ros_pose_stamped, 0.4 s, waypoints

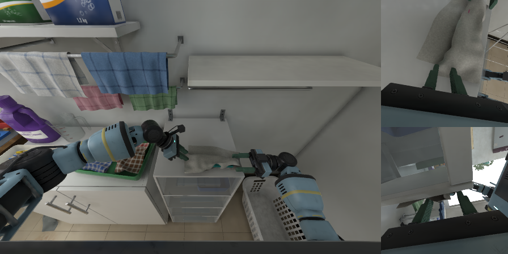R 454 -202 905, 0 100 1, -100 0 -1, 56. L 497 24 897, 6 -58 -82, -100 -10 0, 27. Base. Head 0 43. Camera 152 0 1397, 73 0 -68, 0 -100 0
right_pose: {position: {x: 0.4537, y: -0.2024, z: 0.9055}, orientation: {x: -0.500, y: 0.496, z: 0.501, w: 0.503}}
right_gripper: {position: 0.0556}
left_pose: {position: {x: 0.4974, y: 0.0239, z: 0.8970}, orientation: {x: 0.706, y: -0.640, z: 0.226, w: 0.203}}
left_gripper: {position: 0.0267}
base: {forward: 0.0000, left: 0.0000, turn_left: 0.000}
head: {pan: 0.001, tilt: 0.749}

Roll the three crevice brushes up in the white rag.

left_pose: {position: {x: 0.4974, y: 0.0239, z: 0.8941}, orientation: {x: 0.706, y: -0.641, z: 0.225, w: 0.200}}
left_gripper: {position: 0.0217}
base: {forward: 0.0000, left: 0.0001, turn_left: 0.000}
head: {pan: -0.002, tilt: 0.748}
